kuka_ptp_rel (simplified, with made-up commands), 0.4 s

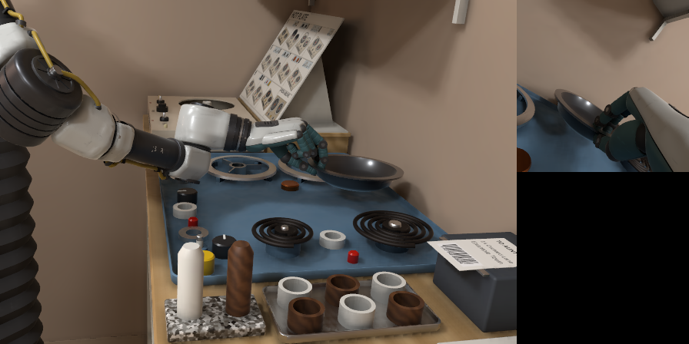R joints -22 50 89 -47 -51 113, 394 -611 76, 43 -54 -72, 44 -57 69, 0, tips 14 41 124, 25 52 126, 6 55 125, -10 43 56, -22 42 51. Torso joints 423. Base. Camera -422 -1060 369, 78 54 -32, 59 -81 6

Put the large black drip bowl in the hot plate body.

PTP_REL {A1 -0.89, A2 1.53, A3 1.61, A4 1.73, A5 -1.24, A6 -0.34}
